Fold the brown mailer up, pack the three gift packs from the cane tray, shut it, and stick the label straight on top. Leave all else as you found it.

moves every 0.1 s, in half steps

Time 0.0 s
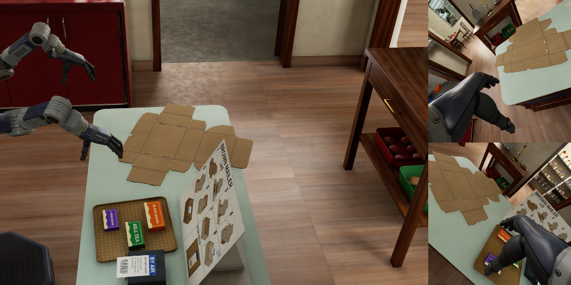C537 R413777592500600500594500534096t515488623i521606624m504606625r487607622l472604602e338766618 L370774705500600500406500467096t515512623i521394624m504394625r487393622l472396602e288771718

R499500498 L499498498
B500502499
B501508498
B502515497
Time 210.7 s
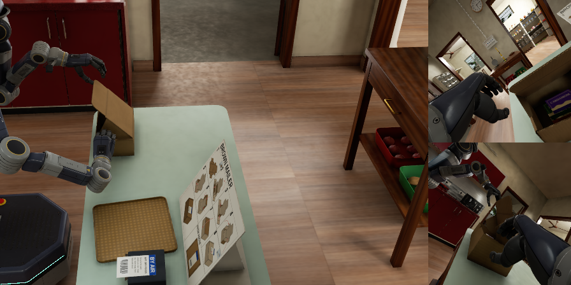C537 R402808644495559581496419558046t515516624i521577625m504578625r488578622l472580609e349760566 L389774710552585507415552489037t515480625i521428626m504426625r488426622l472424609e291802725

R486520522 L511488426498500511500t500495500i500505500m500505500r500506500l500505500
R489520513 L507494421t500498500i500502500m500501500l501505500e587488504
R492522506 L505496420t500491498i499505499m500503499
R497520502 L505498420t500498500i500501500m500501500
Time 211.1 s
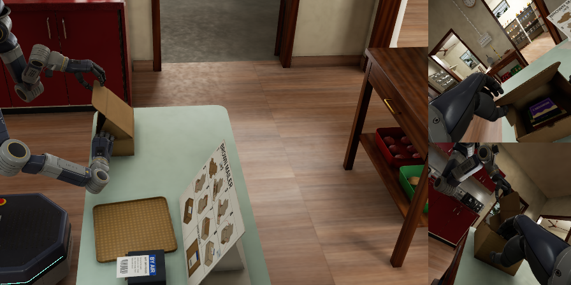C537 R400813647496558581496419558046t515516624i521577625m504578625r488578622l472580609e349764568 L391773693547588506413548489028t515474625i521432625m504430625r488432622l473430609e313800728

R500520503 L507500421t500492498i500505499m500503499
R498520504 L508500423t501488496i500507498m500504499
Rm500495500 L508500425t500502500i500499500m500501500
R498514504i500494500 L506500447t499507502
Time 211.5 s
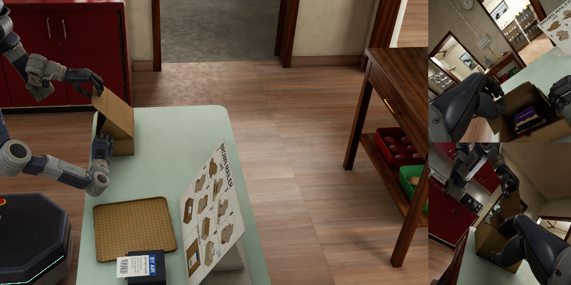C537 R400815647496557582496418557051t515516624i521582625m504582625r488580622l472580609e349765569 L393773675548588506413548489014t516465622i521438624m504434624r488432622l473430609e326795722

Ri500492501m500492500 L502500479i500495501
Ri501491501m500491500r500497499 L499498498
Ri500490500m500490500
Ri500489499m500489499r500497499
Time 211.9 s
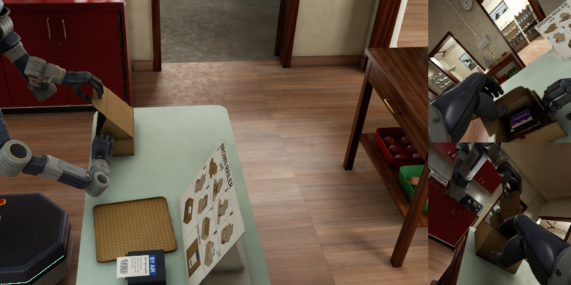C537 R400814647496556582496417556050t515516624i521582626m504582626r488578621l472580609e349765569 L393773672547588506413548489025t515473625i521433625m504433625r488432622l473430609e328794720

Ri500489499
Ri500488499m500489498 L501500502
Rm500488498r500501501
Ri500487499 L502500503
Rm500487498
Ri500487499r500502501
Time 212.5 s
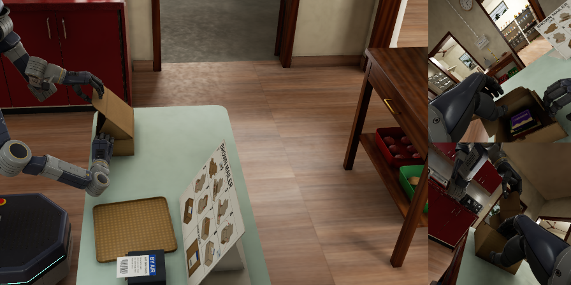C537 R400814647496556583496417556049t515516624i521580626m504580626r488576621l472580609e349765569 L394773672548588506413548489025t515473625i521433625m504433625r488432622l473430609e328794721

Ri500486498m499487498r500503501
Rm499486498 Lt500494499i500504500m500504500r500506500l500505500
Ri499486498r500504501 Lt500494499
Ri499486498m500486497r500505501 Lt500494500i500504500m500504500r500506500l500505500
Ri499485498m500486497 Li500504500m500504500r500506500l500505500
